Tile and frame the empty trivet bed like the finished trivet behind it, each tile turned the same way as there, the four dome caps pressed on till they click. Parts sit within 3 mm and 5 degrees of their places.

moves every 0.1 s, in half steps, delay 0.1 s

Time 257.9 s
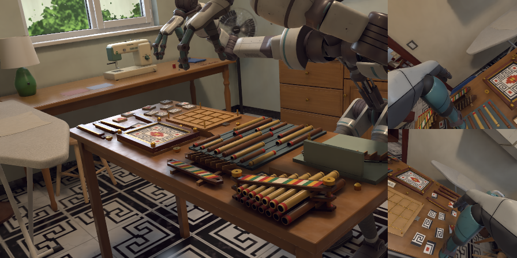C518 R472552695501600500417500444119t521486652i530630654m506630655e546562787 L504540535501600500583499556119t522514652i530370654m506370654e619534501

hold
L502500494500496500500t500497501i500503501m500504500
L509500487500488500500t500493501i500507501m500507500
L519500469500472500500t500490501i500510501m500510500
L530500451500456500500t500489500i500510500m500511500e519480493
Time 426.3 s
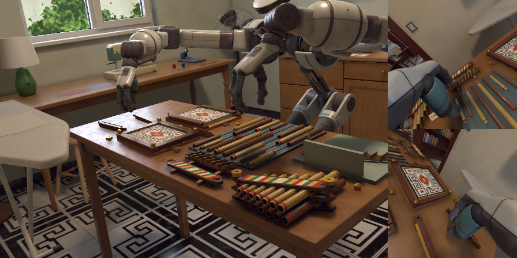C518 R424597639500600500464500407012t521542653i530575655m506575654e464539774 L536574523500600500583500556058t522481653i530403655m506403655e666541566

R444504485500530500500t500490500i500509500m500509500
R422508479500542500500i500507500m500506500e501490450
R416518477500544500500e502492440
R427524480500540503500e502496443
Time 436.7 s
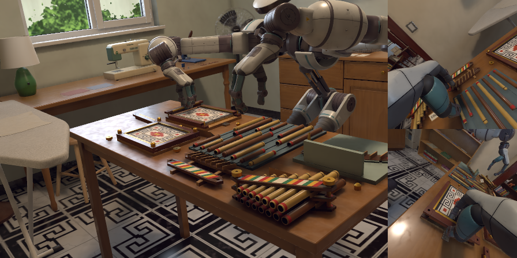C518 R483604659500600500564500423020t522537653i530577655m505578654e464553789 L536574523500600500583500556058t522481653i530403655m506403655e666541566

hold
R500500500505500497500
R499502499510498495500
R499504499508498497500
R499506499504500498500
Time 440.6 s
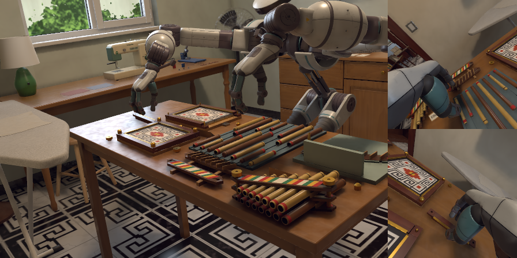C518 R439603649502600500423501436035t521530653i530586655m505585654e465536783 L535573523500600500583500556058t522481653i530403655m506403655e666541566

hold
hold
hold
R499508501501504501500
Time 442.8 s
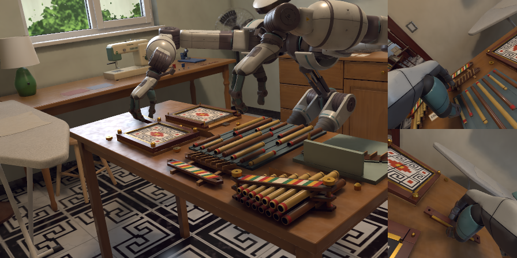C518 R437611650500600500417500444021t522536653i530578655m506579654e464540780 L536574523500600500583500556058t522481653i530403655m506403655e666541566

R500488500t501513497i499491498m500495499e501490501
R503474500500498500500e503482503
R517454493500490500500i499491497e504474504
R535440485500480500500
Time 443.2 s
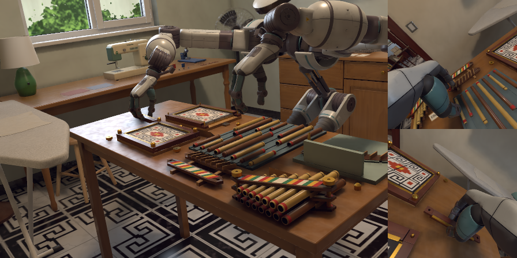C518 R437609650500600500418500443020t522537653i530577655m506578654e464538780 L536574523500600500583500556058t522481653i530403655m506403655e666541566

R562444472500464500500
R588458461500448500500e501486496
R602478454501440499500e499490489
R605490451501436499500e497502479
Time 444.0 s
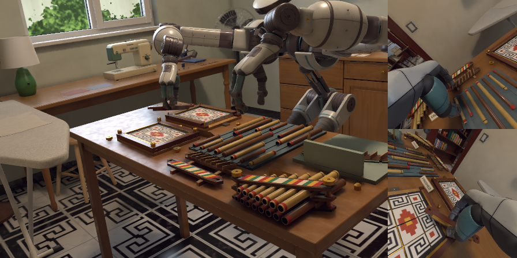C518 R472597635499600500475500403020t521537653i530577654m506578655e464535774 L536574523500600500583500556058t522481653i530403655m506403655e666541566

R609502449501434499500
R609502449501436499500e498526426
R608502451500436497500e502526419
R606504452500438497500e505532416
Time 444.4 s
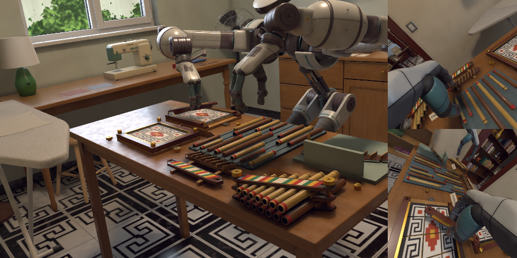C518 R498597624499600501528501404020t521537653i530577654m506578655e464540757 L536574523500600500583500556058t522481653i530403655m506403655e666541566

R595508456500444497500e508534416
R578512463501452499500
R554514475501468499500
R530514487499482499500
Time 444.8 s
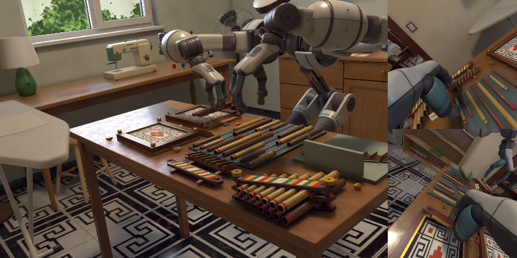C518 R516598617500600500559501420020t521537653i530577654m506578655e466545744 L536574523500600500583500556058t522481653i530403655m506403655e666541566

R511508496499492499500
hold
R501500499
hold
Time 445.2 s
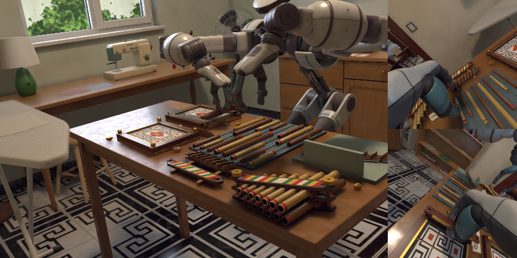C518 R520600615500600500566500425020t521537653i530577654m506578655e467548740 L536574523500600500583500556058t522481653i530403655m506403655e666541566

hold
hold
R499500501499502501500
R500502503497506503500
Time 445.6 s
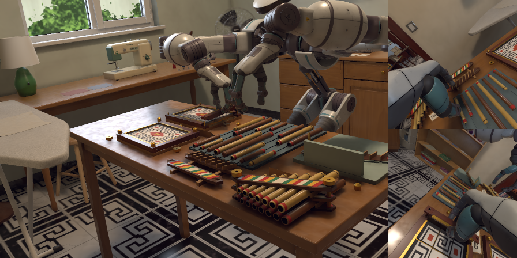C518 R520600615500600500566500425020t521537653i530577654m506578655e467548740 L536574523500600500583500556058t522481653i530403655m506403655e666541566

R500506503497506503500
R500508503497504503500
R500512500
R500514500
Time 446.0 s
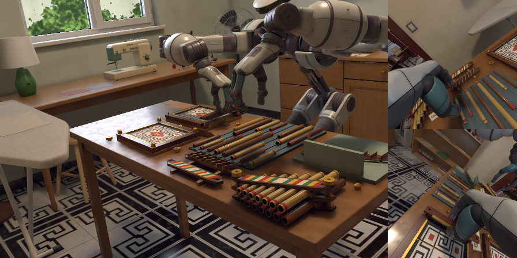C518 R520601615498600498564500423020t521537653i530577654m506578655e466548741 L536574523500600500583500556058t522481653i530403655m506403655e666541566

R500514500
R500510500e500496500
Re501490499
hold
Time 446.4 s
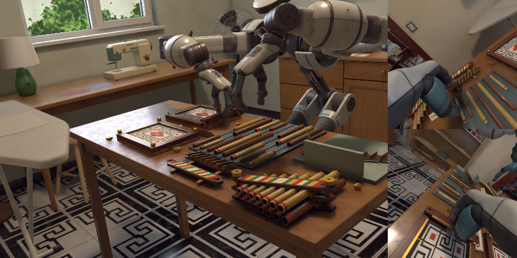C518 R520604615498600498563500423020t521537653i530577654m506578655e466548741 L536574523500600500583500556058t522481653i530403655m506403655e666541566

hold
hold
R497502500500500494500
R496502499499500489500
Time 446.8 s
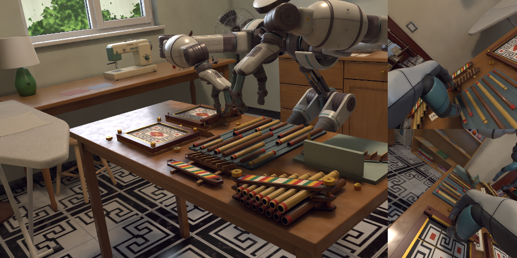C518 R520604615498600498563500423020t521537653i530577654m506578655e466548741 L536574523500600500583500556058t522481653i530403655m506403655e666541566

R496506499499500489500
R499508499i500492498m500495498
R500510500500500497500
R500508500
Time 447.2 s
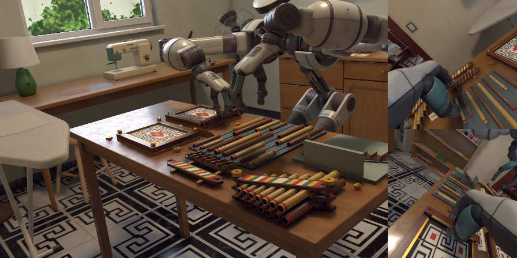C518 R520605615504600498563496423020t522537653i530577654m506578654e466552742 L536574523500600500583500556058t522481653i530403655m506403655e666541566

R499508499
R499504499
hold
hold
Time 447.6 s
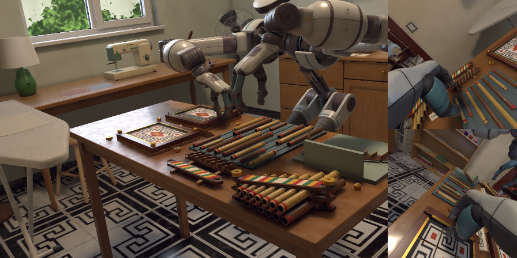C518 R520606615505600498563495423020t522537653i530577655m506578654e466553742 L536574523500600500583500556058t522481653i530403655m506403655e666541566

Rt501507499i500496499m500498499
Rt499500500i500499500m500499500
Rt500499500i500501500m500501500
hold
Rt500499500i500501500m500501500
Rt500498500i500501500m500501500
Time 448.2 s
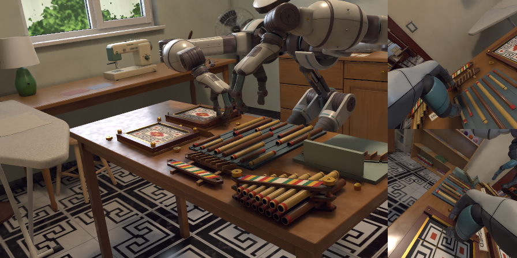C518 R520606615505600498563495423023t522536653i530579655m506580655e466553742 L536574523500600500583500556058t522481653i530403655m506403655e666541566

Rt500495500i500504500m500504500
hold
Rt500495500i500502500m500502500
R500502500t500495500
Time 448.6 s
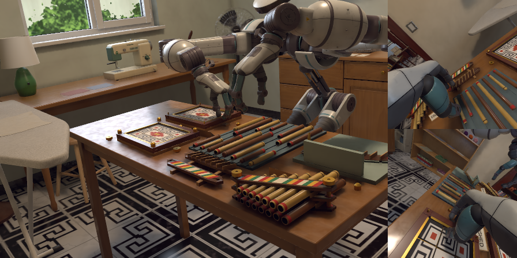C518 R520606615505600498563495423029t522534653i530583655m506583655e466553742 L536574523500600500583500556058t522481653i530403655m506403655e666541566

R500500500
R500490500
R494478500t499498501
R477460499501500501500t500502501i500501500
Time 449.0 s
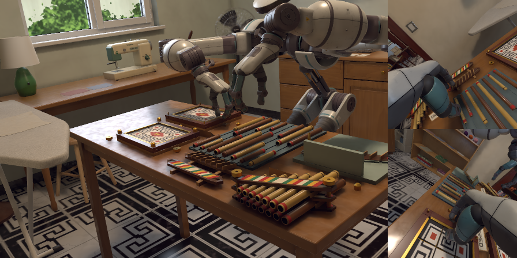C518 R519605615505600498563495423033t522530653i530583655m506583655e466553742 L536574523500600500583500556058t522481653i530403655m506403655e666541566

R456452496502500504500
R437460495503500505500t500503500m500501500e501476499
R429478496503500505500e501482499
R442492496503500505500
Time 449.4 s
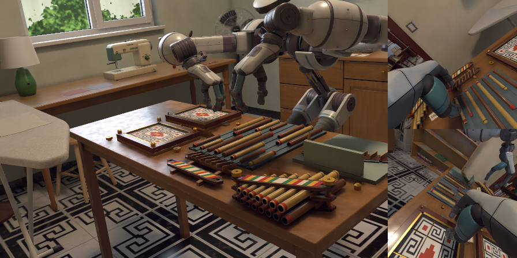C518 R509597614502600499563498423031t522532654i530583655m506583655e466549742 L536574523500600500583500556058t522481653i530403655m506403655e666541566

R463496497
R484500500
hold
R500500500
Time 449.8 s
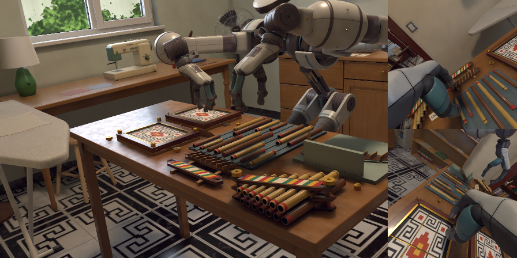C518 R502596613500600500564500423031t522532653i530583655m506584655e466548742 L536574523500600500583500556058t522481653i530403655m506403655e666541566

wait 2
Rt499496501i499507501m500495497
Rt499482503i497522503m501480483
Rt500471502i494534501m502474463
Rt500461497i493533497m502478450
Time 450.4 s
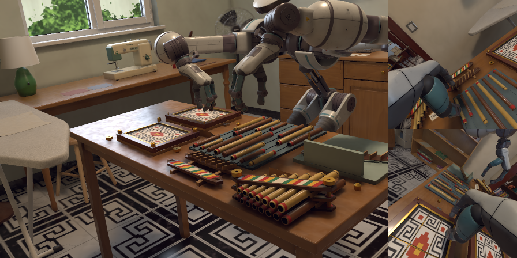C518 R502596613500600500564500423037t521526655i529592657m506576649e466548742 L536574523500600500583500556058t522481653i530403655m506403655e666541566

Rt501470496i495524495m502491459
Rm501497480
Rm500499493
Rm500500496
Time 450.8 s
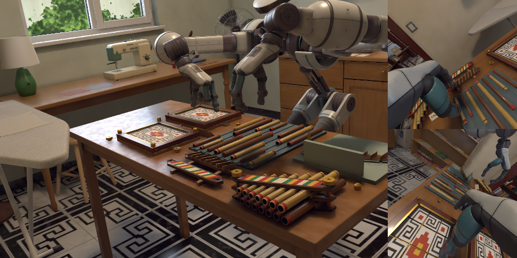C518 R502596613500600500564500423084t522487652i522629653m508554597e466548742 L536574523500600500583500556058t522481653i530403655m506403655e666541566

hold
R494500500t500509502i500497501
R483500501500498500500t499513502i499494502
R469500499500496500500t499515501i499491501
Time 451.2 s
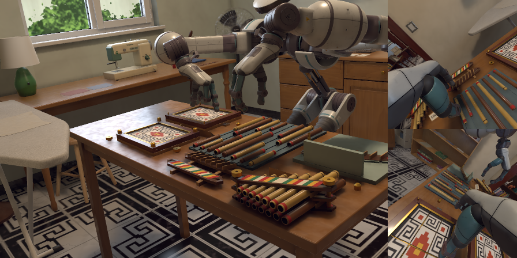C518 R502596613500600500564500423083t522488652i522629653m508555593e466548742 L536574523500600500583500556058t522481653i530403655m506403655e666541566

R453502499500496500500t500512500i500490501
R448504499500496500500t500510500i500490500e500506497
R445504499500496500500t500509500i500490500e500504500
R445506499500496500500t500509497i499490500e501506493
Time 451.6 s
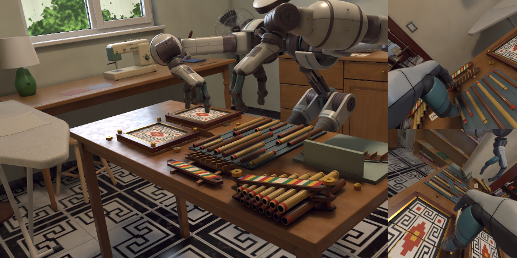C518 R493596613500600500566500425060t521505653i522616655m508555593e466550742 L536574523500600500583500556058t522481653i530403655m506403655e666541566

R448512499501496501500t501510490i500489496
R449518500501496501500t503511484i501489491
R452524500500496500500t502509483i502490486
R459534498t502507489i503491484
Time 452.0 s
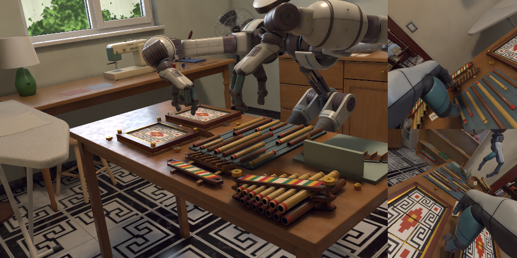C518 R482599613500600500568500427038t523519644i522601651m508555593e466552740 L536574523500600500583500556058t522481653i530403655m506403655e666541566

R467542498500498503500t500507495i502491489
R479542500500498503500t500509498i502491495e501516496
R489536501t499510499i501491499e500512497
R496522502t500505500i501495500
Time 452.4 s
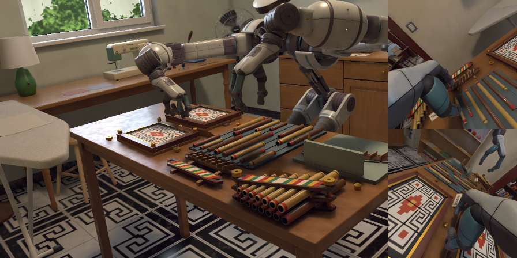C518 R475607612500600500570500428022t524529633i525588635m508555593e467557739 L536574523500600500583500556058t522481653i530403655m506403655e666541566

R500510500500500500500t500501500i500495500
Ri500496500
Rt501500500
Rt500503500
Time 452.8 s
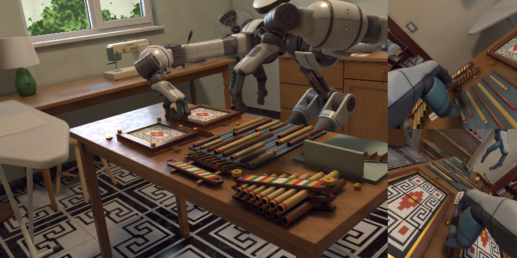C518 R474610612500600500570500428014t524533633i526581635m508554593e467559739 L536574523500600500583500556058t522481653i530403655m506403655e666541566

Rt501500500i500499500
R506502500t500502499i500496499m500500498
R511506499t500501500i500500501m500499500
R511512499t500502500i500499500m500499500
